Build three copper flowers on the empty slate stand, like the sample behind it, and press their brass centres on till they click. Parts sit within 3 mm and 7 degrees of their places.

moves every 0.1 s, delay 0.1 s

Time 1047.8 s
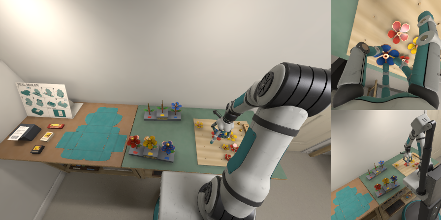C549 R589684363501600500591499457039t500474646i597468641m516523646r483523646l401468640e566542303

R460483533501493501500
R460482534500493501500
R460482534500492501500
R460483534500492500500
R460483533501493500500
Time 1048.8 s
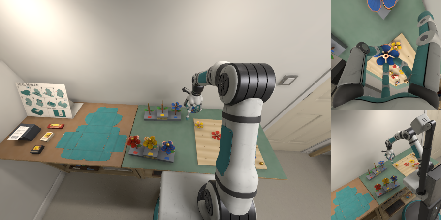C549 R545666400500600500599500484039t500474646i597468641m516523646r483523646l401468640e548548314

R461483533500492500500
R463485532500492501500
R466491529501494501500
R473505523501495500500
R481517516500496500500
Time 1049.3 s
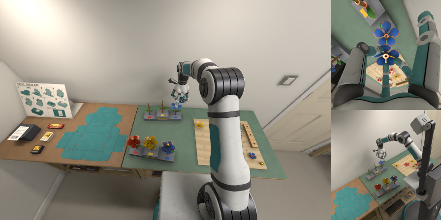C549 R525662417501600500600499497039t500474646i597468641m516523646r483523646l401468640e540559324

R490519508
R497514503
R501507499501500501500
hold
hold
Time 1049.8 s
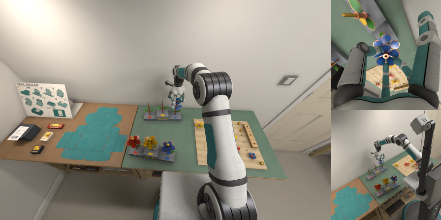C549 R522669419500600500600500499039t500474646i597468641m516523646r483523646l401468640e538563327

hold
hold
R501499499
R502499499
hold
R502499498
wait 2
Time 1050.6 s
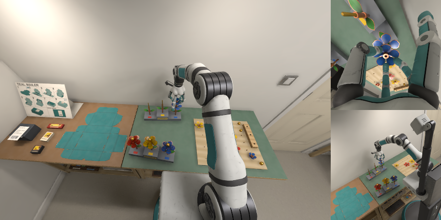C549 R523669419500600500600500499039t500474646i597468641m516523646r483523646l401468640e538563327

hold
R501500499
R501502499
R501504499
R501504499
R501504499
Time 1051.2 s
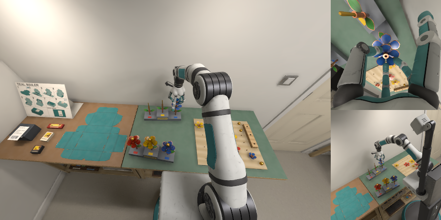C550 R523671419500600500600500499039t500474646i597468641m516523646r483523646l401468640e538564328

R501504499
R502504498
R502505498
R501505499
R500504499
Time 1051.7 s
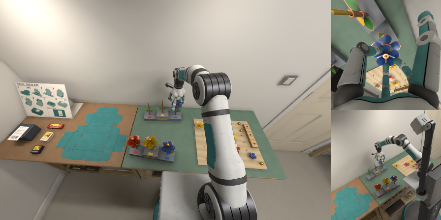C549 R523674419500600500600500499039t500474646i597468641m516523646r483523646l401468640e538565329

R501504499
R501505499
R501505499
R501504499
R501504498
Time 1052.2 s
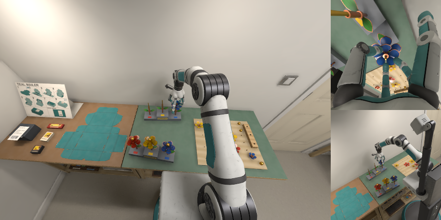C550 R523677419500600500600500499039t500474646i597468641m516523646r483523646l401468640e538567330

R501504498
R501503499
hold
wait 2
Rt500501499i501500499m499499499
R501498499t500497500i507498496m501501500r499501500l494498496
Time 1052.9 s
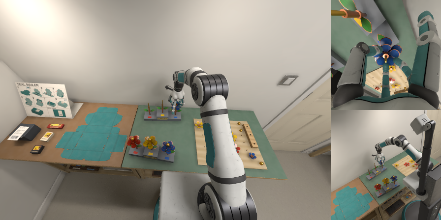C550 R523679419500600500600500499039t500474646i597468641m516523646r483523646l401468640e538567330

R501497499t500494501i512496492m503504501r497504501l489496492
R501497499t500492501i512496490m504505501r496505501l487495490
R501497498i506498495m503504501r497505501
R501497498i504499496r498503500
R501496499
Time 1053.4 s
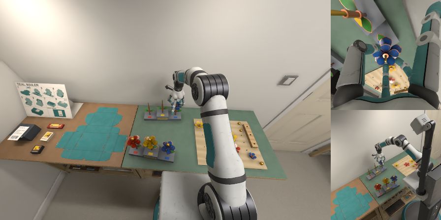C549 R523678419500600500600500499053t500466646i609465633m520528647r480528647l388463630e538567330

Ri504499496l499500499
Ri502499498
hold
hold
R501490498t500501500i504499496m498498500r501499500
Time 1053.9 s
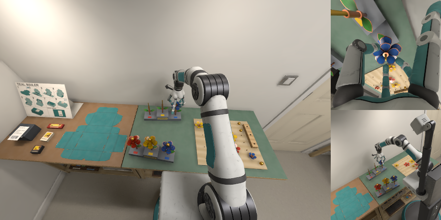C549 R523677419500600500600500499053t500465646i608465633m520528647r479528647l389464631e538567330

R503482497500499500500
R510474493500498500500t500504499i502499498m497496499r503496499l501500500
R518473487500497500500t500502500i504499496m499499500r502498500l498500498
R528483480500496500500t500502499i504499497m498498499r501498499l498500498
R536497475500495500500t500500501i504499496m501501500r500500501l496499496
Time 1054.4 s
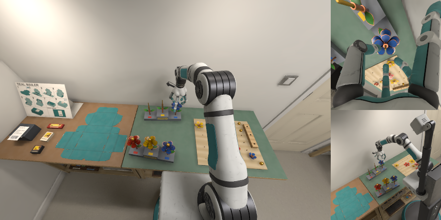C550 R528667416500600500600500503047t500468646i609465633m518525647r482526646l391465633e542558323

R541506472500494500500l498499498
R543510471500493500500i502499498
R544513469500493500500
R544513469500493500500l496499496
R544512469500493500500
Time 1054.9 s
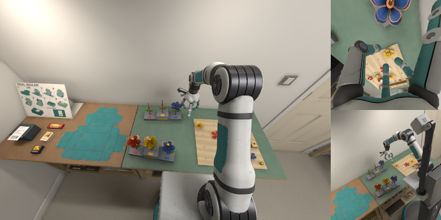C549 R550672401500600500599500514048t500468647i613463629m519526647r481526647l391465633e551550316

R544512470500493499500
R544513470500493499500l498499498
R543513470499493500500
R543512469499494500500
R544512469500494499500l496499496
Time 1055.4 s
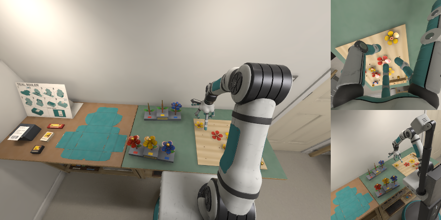C549 R573679385499600500596501528048t500468647i613463629m519526647r481526647l391465633e561547311

R544512470500493499500
R543513470500493500500
R543513470500493500500l498499498
R544513469500493499500
R544512469500493499500
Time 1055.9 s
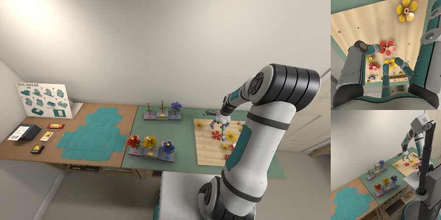C549 R597686369499600500592500540048t500468647i613463629m519526647r481526647l391465633e572547307

R543512470500493499500l496499496
R543513470500494500500
R543513470500494500500
R543512470500493499500l498499498
R542512469499493499500
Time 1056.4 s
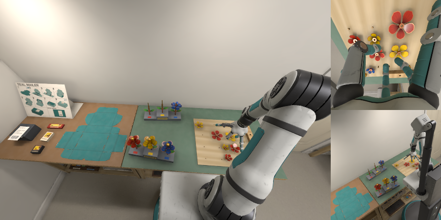C549 R620694353499600501586500551048t500468647i613463629m519526647r481526647l391465633e585550303

R542513470499493499500
R543513470500493499500l496499496
R543512470500493499500
R541512471500494500500
R533516476500495500500l498499498
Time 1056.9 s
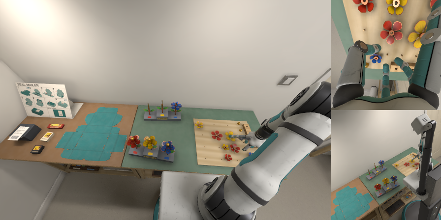C549 R644701337500600500578500562048t500468647i613463629m519526647r481526647l391465633e599556298

R525519481500496499500
R514517489
R505512496l496499496
R500506499
R499501499
